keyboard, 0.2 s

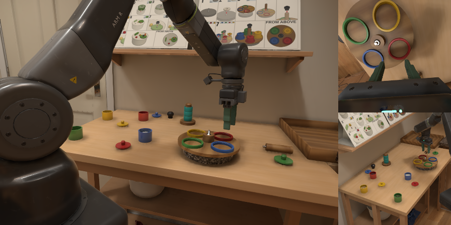R 212 201 644, 3 100 -3, 54 1 84, 52. Base. Camera 1168, 1 25 97, 100 -3 0

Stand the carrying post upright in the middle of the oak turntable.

> d35 f4 w4 k4 q3 l7 x3
